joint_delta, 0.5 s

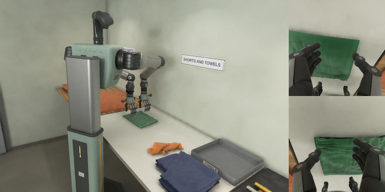R joints 88 17 -125 76 -56 5 -90, 566 -143 75, 0 -3 -100, -46 -89 3, 86, tips 0 -52 145, 23 51 147, 0 51 146, -23 51 147. L joints 73 1 -105 84 -72 -15 55, 425 -63 72, 0 -2 -100, 47 88 -2, 86, tips 0 52 145, 23 -51 147, 0 -51 147, -23 -51 147. Torso joints 864. Base. Camera -1009 -755 722, 89 35 -30, 37 -93 5

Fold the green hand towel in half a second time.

R494583483584535451487502t500498500i500500500m500500500r500500500 L475414480446499484537502t500501500i500500500m500500500r500500500 B500500500
